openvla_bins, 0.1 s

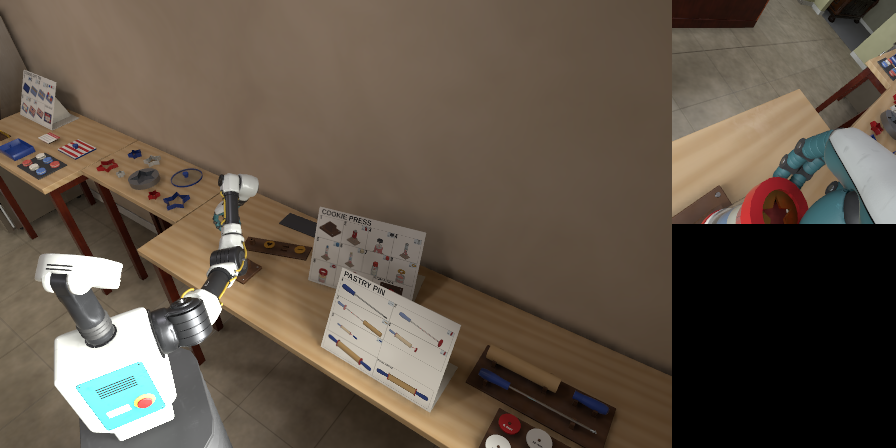R -407 13 1813, 6 76 64, -97 -9 21, 52, tips 15 11 124, 24 78 125, 6 78 125, -10 40 65, -21 39 58. Base. Camera 1380, -6 -76 -64

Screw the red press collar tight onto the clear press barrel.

128 129 130 128 133 133 96 128 131 127 128 126 127 128 126 127 128 128 127 128 129 127 128 128 128
